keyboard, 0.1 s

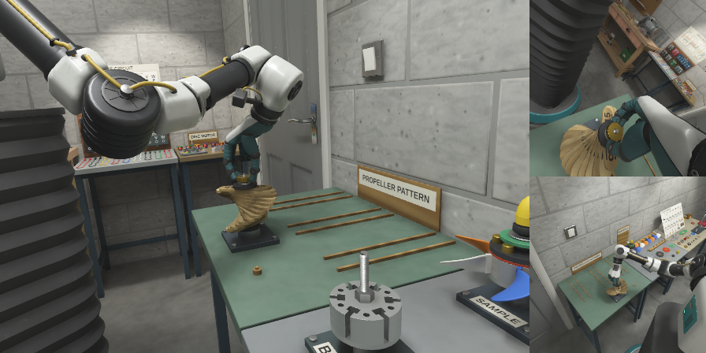R -58 170 760, 0 100 0, -77 -1 63, 31, tips 15 23 125, 24 69 125, 6 70 125, -10 40 66, -21 39 60. Base. Camera 322, -2 22 97, 100 7 0

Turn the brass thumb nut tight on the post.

> s1 e8 x3 index 0 -2 0 middle 0 -1 0
